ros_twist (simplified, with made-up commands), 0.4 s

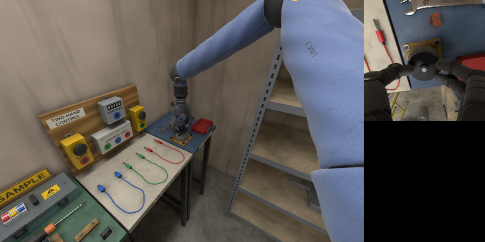R 854 -191 79, 0 -1 -100, 49 -87 1, 43, tips 0 -34 159, 15 32 160, -15 32 160. Base. Head -13 31. Camera 145 -25 583, 83 -20 -53, -23 -97 0

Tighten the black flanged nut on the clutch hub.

twist: {linear: {x: -0.004, y: 0.001, z: -0.020}, angular: {x: 0.01, y: 0.01, z: 1.02}}
gripper: {position: 0.043}
thumb: {thumb_x: 0.000, thumb_y: 0.000, thumb_z: 0.000}
index: {index_x: 0.000, index_y: 0.000, index_z: 0.000}
middle: {middle_x: 0.000, middle_y: 0.000, middle_z: 0.000}
cmd_vel: {linear: {x: 0.000, y: 0.000}, angular: {z: 0.000}}
head: {pan: 0.00, tilt: 0.00}
